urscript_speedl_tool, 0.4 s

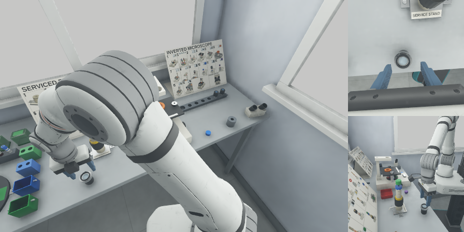R -348 586 270, 1 100 0, 89 -1 45, 62. Base. Camera 1525, 0 72 69, 100 0 0

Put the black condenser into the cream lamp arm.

speedl(in_tool([-0.005, -0.009, 0.022, 0.00, 0.00, 0.00]), a=5)
rq_move(112)
set_base([0.000, 0.000, 0.000])
